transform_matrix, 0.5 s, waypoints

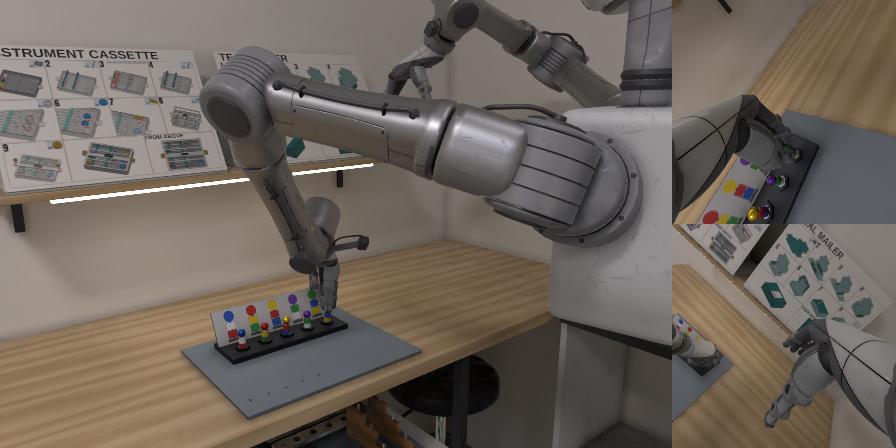R 545 -140 452, 0 0 -100, 100 0 0, 104, tips 9 -10 133, 25 112 135, 7 113 135, -11 113 131. L 619 41 64, 0 1 -100, -70 72 1, 5, tips 17 -39 134, 26 -60 135, 7 -62 135, -11 -47 60. Base. Camera -158 824 497, 67 -70 -23, -73 -69 -2
right matrix: -0.001 1.000 -0.002 0.545 1.000 0.001 0.000 -0.140 0.000 -0.002 -1.000 0.452; gripper: 0.104; thumb: 0.009 -0.010 0.133; index: 0.025 0.112 0.135; middle: 0.007 0.113 0.135; ring: -0.011 0.113 0.131
left matrix: -0.716 -0.698 0.001 0.619 -0.698 0.716 0.014 0.041 -0.010 0.009 -1.000 0.064; gripper: 0.005; thumb: 0.017 -0.039 0.134; index: 0.026 -0.060 0.135; middle: 0.007 -0.062 0.135; ring: -0.011 -0.047 0.060
base: 0.000 0.000 0.000

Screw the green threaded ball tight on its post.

right matrix: 0.000 1.000 -0.002 0.545 1.000 0.000 -0.002 -0.140 -0.002 -0.002 -1.000 0.451
left matrix: -0.964 0.267 -0.002 0.620 0.267 0.964 -0.003 0.043 0.001 -0.003 -1.000 0.062; gripper: 0.000; thumb: 0.016 -0.047 0.132; index: 0.025 -0.056 0.134; middle: 0.007 -0.058 0.134
